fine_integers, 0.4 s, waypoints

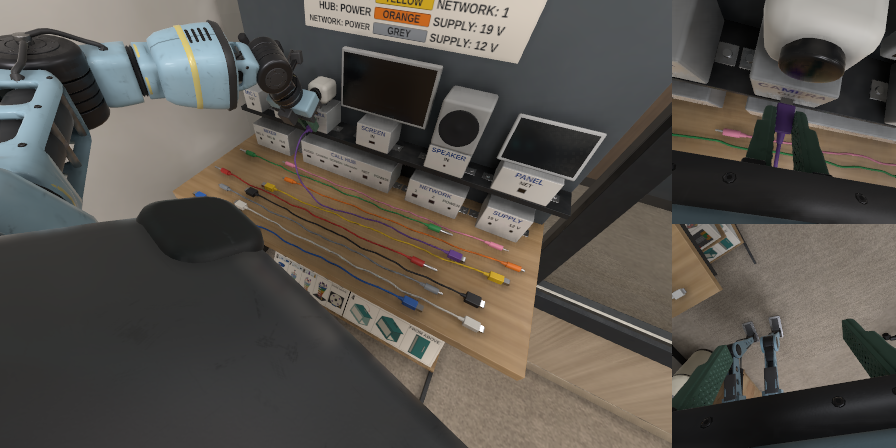R 432 -276 307, 0 0 -100, 0 -100 0, 110. L 588 552 141, 53 13 -84, 24 -97 0, 17. Base. Head 44 50. Camera 174 53 511, 46 45 -77, 70 -71 0
43214,-27622,30678,-31409,1,-12,11000,58826,55178,14077,-29260,-3592,-8730,1701,0,0,0,7743,8729

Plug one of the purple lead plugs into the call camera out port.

43301,-27590,30650,-31412,2,1,11000,60559,55598,14026,-29010,-3543,-9280,0,1,-13,1,7725,8728
